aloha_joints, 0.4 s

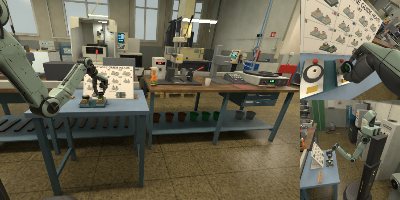R joints -35 13 115 -5 -92 7, 526 315 965, 0 0 -100, 89 45 0, 29, tips 18 23 148, 20 88 150, 8 54 76, -14 51 67. Torso joints 686. Base. Camera 221 -726 1320, 56 75 -37, 81 -58 5
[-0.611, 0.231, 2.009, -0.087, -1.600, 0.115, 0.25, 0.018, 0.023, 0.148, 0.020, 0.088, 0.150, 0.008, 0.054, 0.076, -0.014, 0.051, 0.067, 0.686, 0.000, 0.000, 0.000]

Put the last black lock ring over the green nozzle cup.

[-0.614, 0.216, 1.992, -0.088, -1.569, 0.120, 0.12, 0.018, 0.034, 0.147, 0.020, 0.078, 0.149, 0.008, 0.054, 0.076, -0.014, 0.051, 0.067, 0.686, 0.000, 0.000, 0.000]
